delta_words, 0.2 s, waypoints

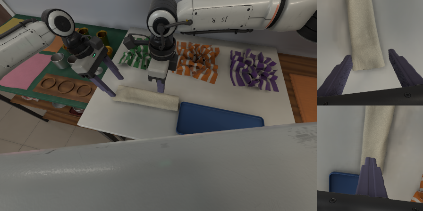R 9 420 294, 0 100 -1, 23 0 97, 0. L -176 452 335, 33 94 -8, -23 0 -97, 78. Base. Head -6 62. Camera 1326, 0 88 47, 100 0 0

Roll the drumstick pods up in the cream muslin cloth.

R left 1 tipaway 0 L left 20 down 10 tipnear 2 tipright 7 open 11 B500500500 E502496
